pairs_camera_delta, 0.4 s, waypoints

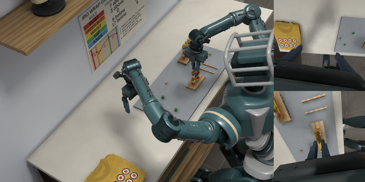R 313 -124 1964, 10 68 72, 82 35 -45, 13. L 1 49 1624, 10 69 72, 68 -58 46, 110. Base. Camera 2289, -10 -69 -72

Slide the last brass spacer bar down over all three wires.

R: position x=+0 y=+0 z=+1 rotation rx=+0.1 ry=+0.2 rz=+0.2 grip=+15 | base forward=+0 left=+0 turn_left=+0.0
